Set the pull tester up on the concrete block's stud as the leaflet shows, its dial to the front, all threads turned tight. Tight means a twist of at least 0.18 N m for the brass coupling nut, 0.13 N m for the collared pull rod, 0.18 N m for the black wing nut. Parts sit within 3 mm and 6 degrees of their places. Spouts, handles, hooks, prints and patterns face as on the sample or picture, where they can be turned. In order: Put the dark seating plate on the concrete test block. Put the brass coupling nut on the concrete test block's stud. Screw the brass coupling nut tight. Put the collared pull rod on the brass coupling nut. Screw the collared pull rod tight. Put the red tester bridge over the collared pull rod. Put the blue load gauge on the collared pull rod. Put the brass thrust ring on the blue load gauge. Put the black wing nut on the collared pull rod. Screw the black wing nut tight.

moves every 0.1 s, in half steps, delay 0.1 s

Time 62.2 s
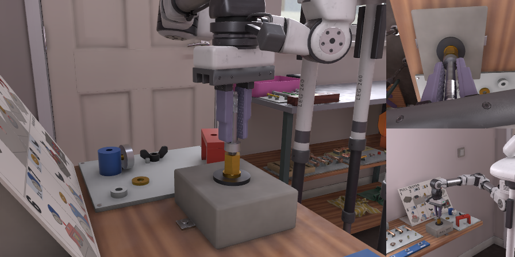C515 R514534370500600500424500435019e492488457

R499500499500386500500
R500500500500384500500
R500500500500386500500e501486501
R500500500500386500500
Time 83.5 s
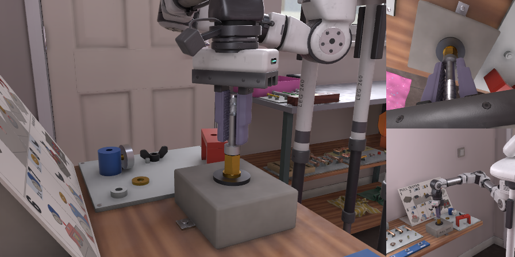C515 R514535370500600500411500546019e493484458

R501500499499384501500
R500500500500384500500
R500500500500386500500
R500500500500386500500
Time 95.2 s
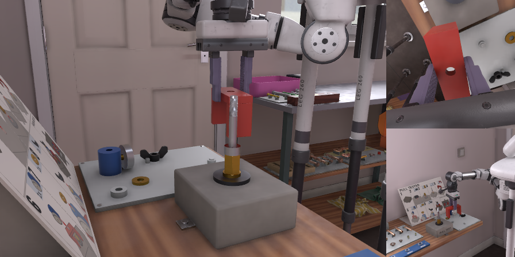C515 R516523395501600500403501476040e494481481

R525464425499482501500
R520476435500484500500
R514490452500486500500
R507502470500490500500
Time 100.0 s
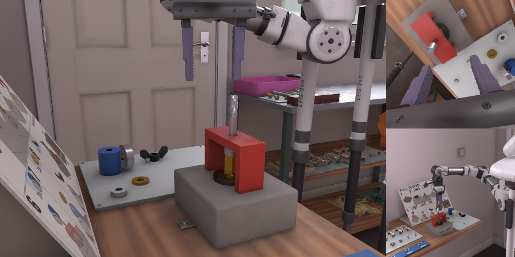C515 R505514376501600500400501499057e495474463

R420538556500542500500e494524562
R420542556500542500500
R422546555500540500500
R423548556501540501500
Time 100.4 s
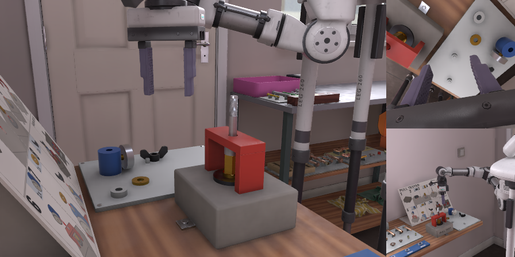C515 R487522388501600500405501530057e494478476

R425552555501542501500
R425554552500542500500
R428556549500542500500
R432556548500542500500
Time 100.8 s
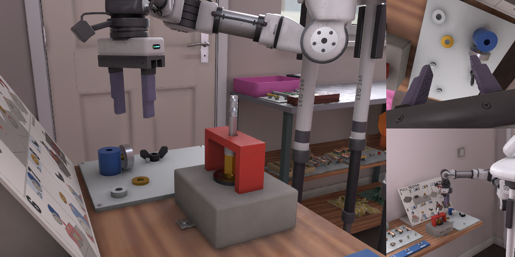C515 R471533400501600500418501557057e494483486

R439552543500540503500
R452546534501540501500
R467536524500534500500
R482526513500522500500
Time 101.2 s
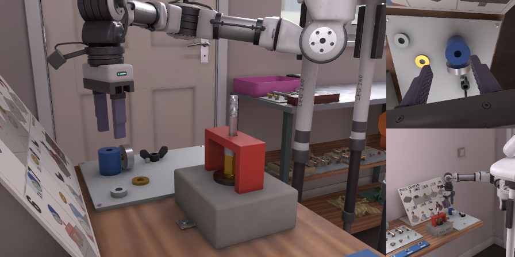C515 R459544408501600500439500579057e494488491

R491516506501512501500
hold
R500500500
hold
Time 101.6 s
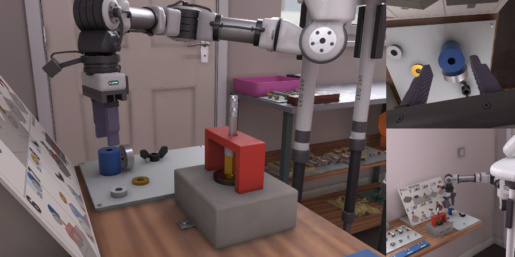C515 R458546409500600501445500584057e494490492

hold
R501510501
R503522503
R503540503
R503548503
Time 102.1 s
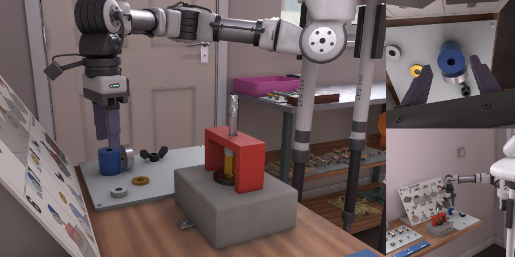C515 R458549410500600500445500584057e494491493

R501542501
R500526500497502500500e500522506
R500512500
R500504500500500500500
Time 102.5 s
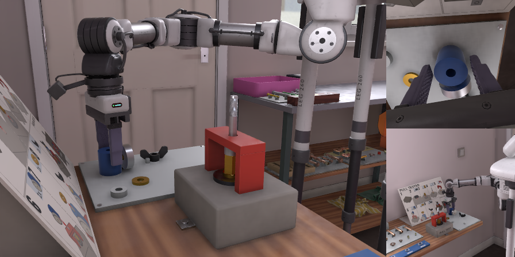C515 R458557410500600500445500584057e494495493

hold
hold
R499500501500500500481
hold
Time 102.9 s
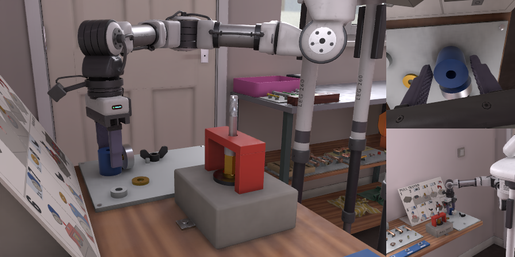C515 R458557410500600500445500584057e494496493

hold
hold
hold
hold
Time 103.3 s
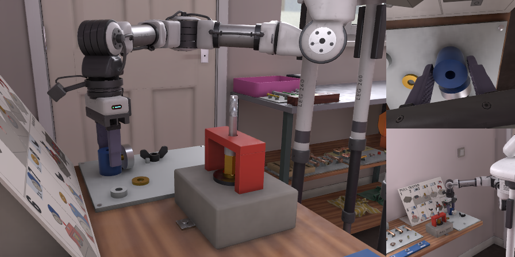C515 R458557410500600500445500584044e494496493

R500498500
R500488500500500500491
R501472499
R511446494
R521424487500502500500
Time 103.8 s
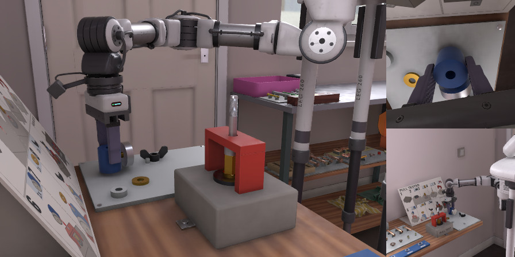C515 R458555410500600500445500584044e494495493

R543414475500504500500
R561418465500504500500
R572424457500506500500
R578430454501506499500
